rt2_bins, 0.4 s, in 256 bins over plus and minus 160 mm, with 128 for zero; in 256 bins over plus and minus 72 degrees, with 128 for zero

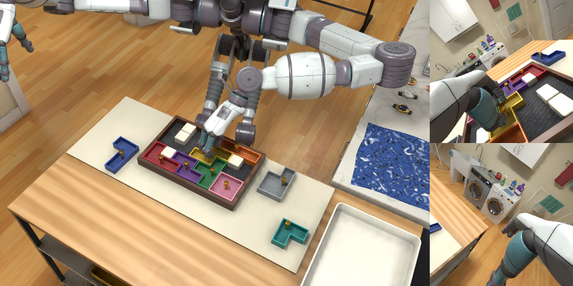R 714 -529 316, 0 0 -100, 100 0 0, 119, tips 21 -14 152, 30 130 154, 6 130 155. L 678 79 78, 12 -8 -99, -94 32 -14, 28, tips 21 -34 153, 34 -83 154, 9 -83 154. Base. Camera 1501 301 1092, -63 -16 -76, -27 96 2

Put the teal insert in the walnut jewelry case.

0 128 128 128 128 128 128 0 128 128 128 128 128 128 128 128 128 142 149 143 128 129 156 196 129 127 128 128 128 128 128 128 128 128 128 128
